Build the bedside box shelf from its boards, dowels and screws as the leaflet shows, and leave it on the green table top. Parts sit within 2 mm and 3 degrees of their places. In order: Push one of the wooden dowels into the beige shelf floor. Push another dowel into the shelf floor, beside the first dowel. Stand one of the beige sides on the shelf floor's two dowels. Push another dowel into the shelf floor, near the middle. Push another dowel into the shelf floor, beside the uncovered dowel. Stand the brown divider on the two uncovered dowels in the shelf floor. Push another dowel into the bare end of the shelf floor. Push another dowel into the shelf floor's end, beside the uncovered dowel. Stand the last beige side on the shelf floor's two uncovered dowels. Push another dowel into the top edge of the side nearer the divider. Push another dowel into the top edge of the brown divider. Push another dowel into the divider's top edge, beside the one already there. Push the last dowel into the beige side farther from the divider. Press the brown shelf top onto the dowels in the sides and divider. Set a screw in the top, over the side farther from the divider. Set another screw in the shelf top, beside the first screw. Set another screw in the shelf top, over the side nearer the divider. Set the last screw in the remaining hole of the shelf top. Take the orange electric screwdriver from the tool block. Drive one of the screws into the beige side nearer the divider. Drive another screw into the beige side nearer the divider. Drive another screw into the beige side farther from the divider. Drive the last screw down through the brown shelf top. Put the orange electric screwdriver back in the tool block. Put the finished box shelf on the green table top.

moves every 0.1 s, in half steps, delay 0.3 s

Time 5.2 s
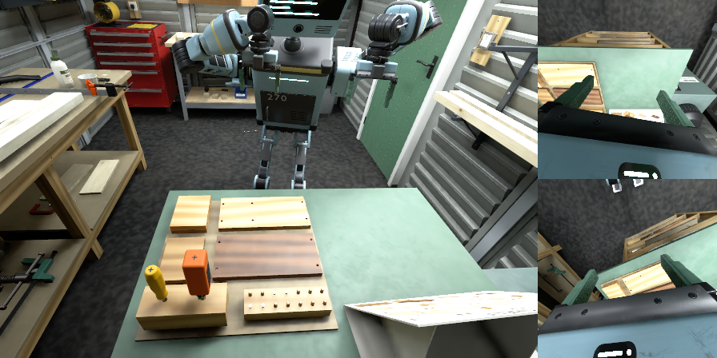C539 R493576477500600500599500484110e429556501 L583575452498598481599499485110e638521518

L507476467462510505500e527512528
L503472468458512506500e529514529
L499466470456516506500e533518527
L495458472455518508500e533522529
L490452479452522506500e533524529
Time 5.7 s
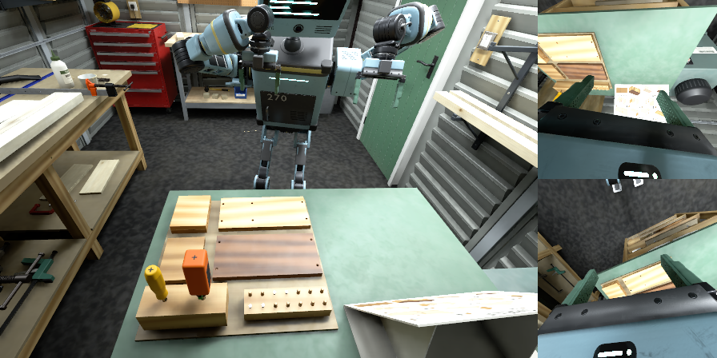C539 R493576477500600500599500484110e429556501 L585570443492588453598498479110e645524524

L487446487452526504500e533528529
L481436494448528503500e535530529
L480432502446532501500e535534529
L481426512443534495500e533536531
L484422520439536488500e531538531
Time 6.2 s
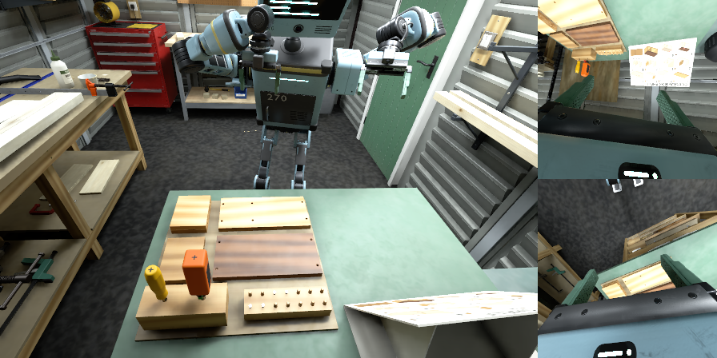C539 R493576477500600500599500484110e429556501 L584558437476559423593490463110e654530531

L488418527432536480500e531540529
L497416532427534473500e529542529
L505420536422528465500e527544528
L513428537420522457500e524544526
L518438541417516451500e522544522
